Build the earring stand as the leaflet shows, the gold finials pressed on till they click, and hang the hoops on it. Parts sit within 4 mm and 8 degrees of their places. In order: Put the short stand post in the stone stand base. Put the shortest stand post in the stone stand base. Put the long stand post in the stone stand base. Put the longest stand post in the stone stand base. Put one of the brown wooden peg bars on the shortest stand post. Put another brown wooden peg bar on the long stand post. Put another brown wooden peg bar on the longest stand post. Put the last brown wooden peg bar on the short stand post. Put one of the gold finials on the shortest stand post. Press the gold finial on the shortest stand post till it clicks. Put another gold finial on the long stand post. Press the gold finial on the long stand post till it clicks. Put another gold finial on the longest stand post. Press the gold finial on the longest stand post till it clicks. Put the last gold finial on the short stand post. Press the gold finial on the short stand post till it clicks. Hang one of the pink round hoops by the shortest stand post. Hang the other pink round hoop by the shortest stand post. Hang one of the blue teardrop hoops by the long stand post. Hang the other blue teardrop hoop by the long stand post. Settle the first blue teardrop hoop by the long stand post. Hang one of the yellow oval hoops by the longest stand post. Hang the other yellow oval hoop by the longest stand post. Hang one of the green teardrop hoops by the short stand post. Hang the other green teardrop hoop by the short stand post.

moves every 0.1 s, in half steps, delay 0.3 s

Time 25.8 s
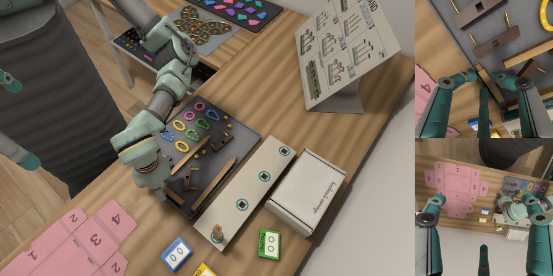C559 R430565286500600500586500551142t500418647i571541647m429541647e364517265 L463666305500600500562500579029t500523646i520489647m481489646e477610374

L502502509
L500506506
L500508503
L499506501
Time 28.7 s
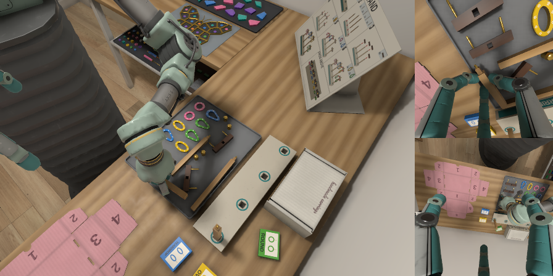C559 R430565286500600500586500551142t500418647i571541647m429541647e364517265 L465662307496600496558506581018t500518646i514491645m486492645e479610378

L532472511473466524500e504506564
L536474513475466523500e500506565
L542476513475466523500
L547478516475466520500
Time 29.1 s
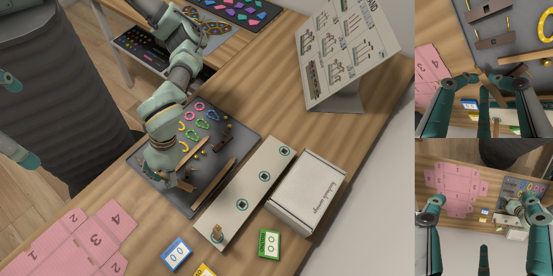C559 R430565286500600500586500551142t500418647i571541647m429541647e364517265 L469657308486597479541525588018t500518646i514491645m486492645e482609388

L553480517475466520500
L556482520476464519500
L561482520475464520500
L563482521475464520500e485506554
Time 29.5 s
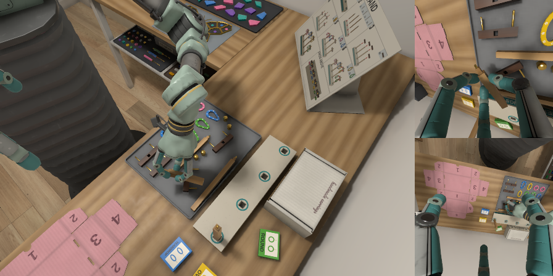C559 R430565286500600500586500551142t500418647i571541647m429541647e364517265 L476653309479590462518541589018t500518646i514491645m486492645e483610400

L567482523475462520500
L568484524475462517500
L571486525475462517500
L572486526475462517500
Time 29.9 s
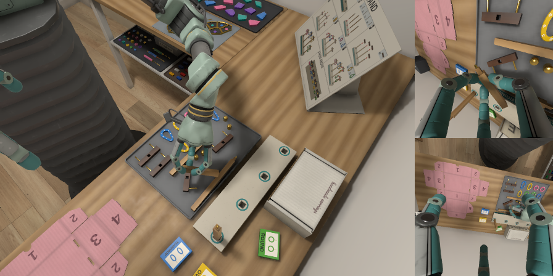C559 R430565286500600500586500551142t500418647i571541647m429541647e364517265 L486650312478581446495554584018t500518646i514491645m486492645e482609411

L572486526475462517500e475512529
L571486527475462517500e473516524
L571486527477462516500e471518518
L571486527477462516500
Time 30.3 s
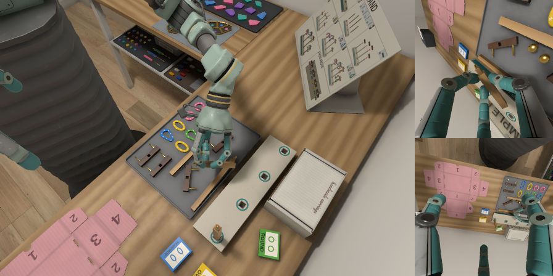C559 R430565286500600500586500551142t500418647i571541647m429541647e364517265 L499648315483570431471563572018t500518646i514491645m486492645e479610419

L568484527475462514500
L567484526474462516500
L565486527474462516500
L564486526474462516500
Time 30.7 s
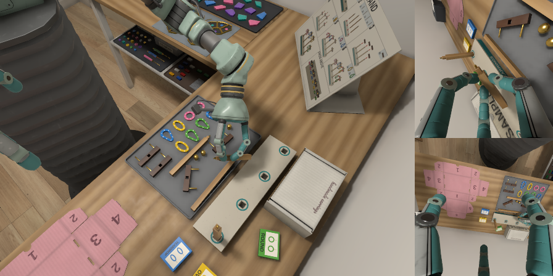C559 R430565286500600500586500551142t500418647i571541647m429541647e364517265 L512646319493559420450568554018t500518646i514491645m486493645e475613423

L562486527472464514500
L561486526472464514500
L558488525472464514500
L554488524472464517500
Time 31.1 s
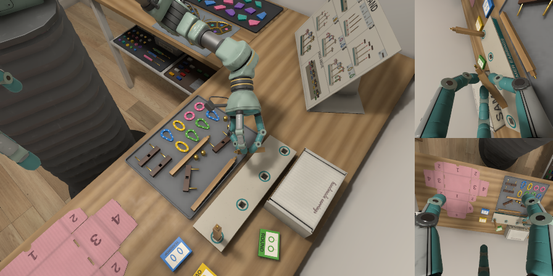C559 R430565286500600500586500551142t500418647i571541647m429541647e364517265 L523643323506547412434569532018t500518646i514491645m486493645e470616425

L551490524472464517500e469526472
L548488524471464516500
L544490522471464516500
L542492519471464516500
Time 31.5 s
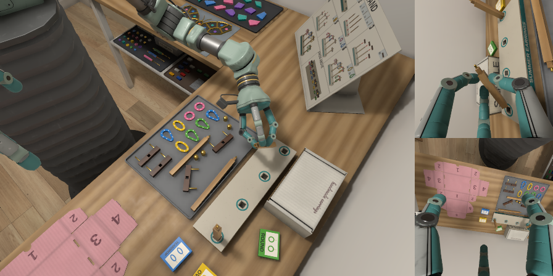C559 R430565286500600500586500551142t500418647i571541647m429541647e364517265 L534641326521534408424565506018t500518646i514491645m486493645e466619423

L537492517469466517500
L535494517469466517500
L529498517469468517500
L528500515471468518500
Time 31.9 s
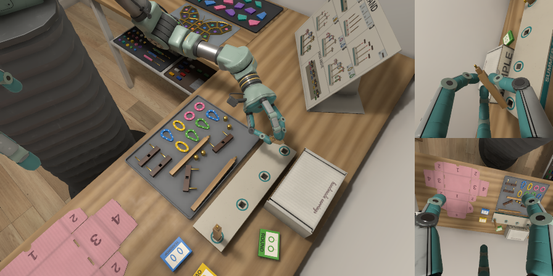C559 R430565286500600500586500551142t500418647i571541647m429541647e364517265 L543640330537521409419556481018t500518646i514491645m486493645e460623419

L522500512471468518500
L521502511469468520500
L515504511468468518500
L512508508467468520500
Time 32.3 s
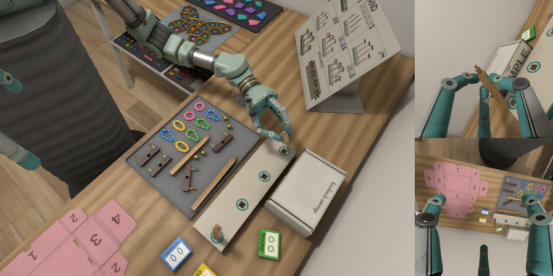C559 R430565286500600500586500551142t500418647i571541647m429541647e364517265 L549640332551511415420542457018t500518646i514491645m486493645e455627413

L508510506468470521500
L506514503469470523500
L503512503471474521500
L501512501475476517500
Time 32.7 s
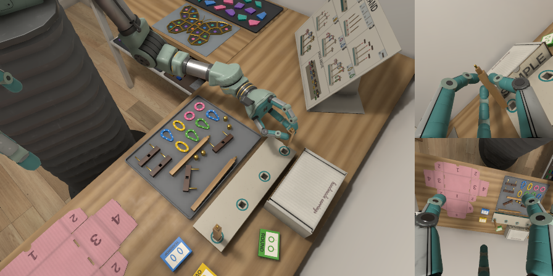C559 R430565286500600500586500551142t500418647i571541647m429541647e364517265 L552641334565503424426523437018t500518646i514491645m486493645e449630406

L499508501483484511500
L497502500
hold
hold
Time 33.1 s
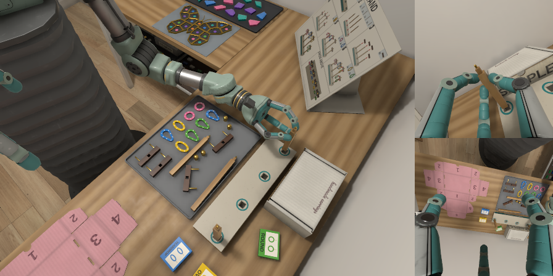C559 R430565286500600500586500551142t500418647i571541647m429541647e364517265 L553644335575500434434503425018t500518646i514491645m486493645e444632398

hold
hold
hold
L497494500
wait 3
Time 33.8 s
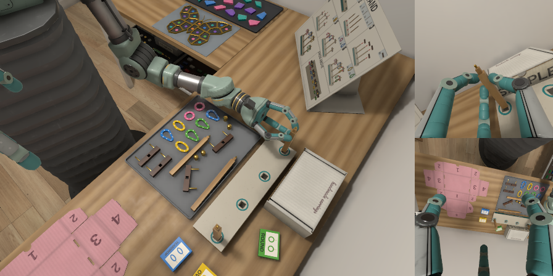C559 R430565286500600500586500551142t500418647i571541647m429541647e364517265 L553644335577500436436500423018t500518646i514491645m486493645e442632395

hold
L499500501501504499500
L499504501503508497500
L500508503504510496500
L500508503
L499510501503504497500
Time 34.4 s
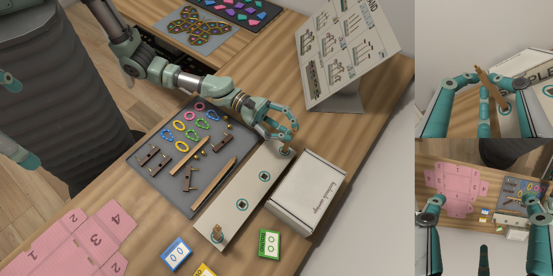C559 R430565286500600500586500551142t500418647i571541647m429541647e364517265 L553644335577500436436501423018t500518646i514491645m486493645e442632396

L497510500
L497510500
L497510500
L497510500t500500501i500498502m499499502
